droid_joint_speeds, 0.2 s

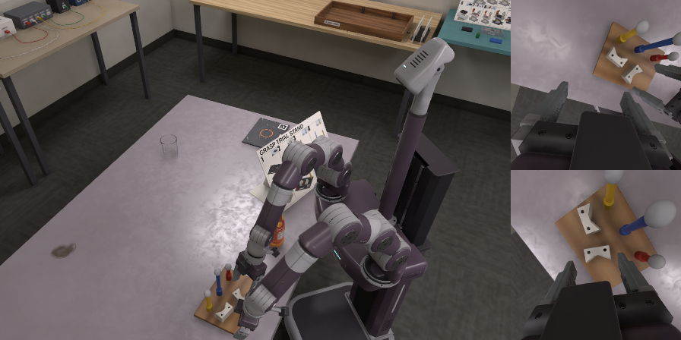R joints -30 32 22 95 -12 11 18, 477 44 94, 31 13 -94, 40 -92 0, 74. L joints 10 34 9 95 30 39 -63, 524 197 160, 17 -29 -94, -52 -84 16, 94. Torso joints 648. Base. Camera 692 813 1341, -23 -71 -67, -95 30 1

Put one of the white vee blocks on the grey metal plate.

[-0.01, 0.03, 0.01, -0.04, -0.04, -0.01, 0.05, 0.21, -0.01, -0.02, 0.01, 0.01, -0.02, -0.02, -0.06, 0.00, 0.000, 0.000, 0.000, 0.00]
